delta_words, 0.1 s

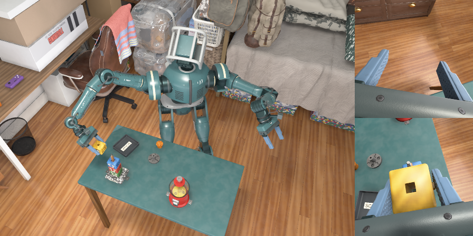R -407 1290 900, 65 71 -28, -38 -1 -92, 56. L 503 1180 868, 48 70 -53, -73 -1 -68, 78. Base. Camera 1553, 0 76 66, 100 0 0

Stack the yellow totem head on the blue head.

R right 27 down 4 near 7 tipaway 1 close 11 L right 0 B500500500
